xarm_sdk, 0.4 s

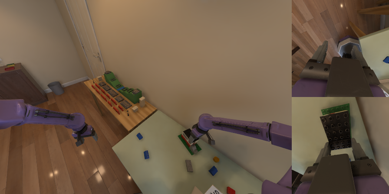R 423 -389 98, 1 -1 -100, 31 -95 1, 63. L 473 325 142, 0 0 -100, 9 -100 0, 73. Base. Camera 132 -8 770, 75 -8 -65, -11 -99 0
right.set_servo_cartesian([423.3, -389.1, 98.0, 179.6, -0.2, 17.8])
right.set_gripper_position(571)
left.set_servo_cartesian([473.0, 325.0, 142.0, 180.0, -0.2, 5.4])
left.set_gripper_position(664)
base.move(0.0, 0.0, 0.0)

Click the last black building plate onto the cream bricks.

right.set_servo_cartesian([423.5, -389.9, 84.2, 179.7, 0.0, 17.7])
right.set_gripper_position(479)
left.set_servo_cartesian([474.5, 324.4, 141.2, 180.0, -0.1, 5.4])
